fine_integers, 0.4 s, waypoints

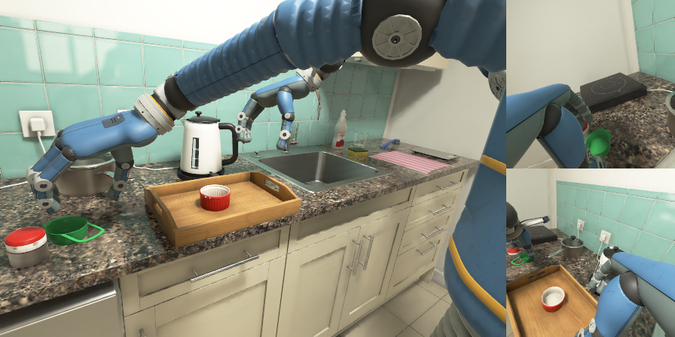R 683 -292 194, 11 33 -94, 97 -26 2, 106, tips 26 9 198, 37 141 200, 7 141 200, -22 142 194. L 1014 62 111, 32 -3 -95, -64 -74 -20, 91, tips 27 -17 198, 37 -134 200, 7 -133 200, -22 -135 194. Camera 560 548 380, 16 -93 -32, -98 -19 7
68294,-29176,19398,-23087,-17738,-4331,10561,2634,919,19818,3720,14062,19979,712,14078,19969,-2185,14192,19376,101394,6175,11070,-28061,10858,-4821,9078,2671,-1672,19827,3675,-13350,19996,734,-13331,19958,-2179,-13470,19365

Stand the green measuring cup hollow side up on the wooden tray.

61611,-37276,21560,-23079,-17697,-3987,10605,2639,929,19821,3715,14076,19977,719,14138,19965,-2182,14213,19376,101514,6095,10112,-27792,11227,-5183,9130,2677,-1633,19828,3672,-13374,19996,733,-13283,19960,-2186,-13468,19363
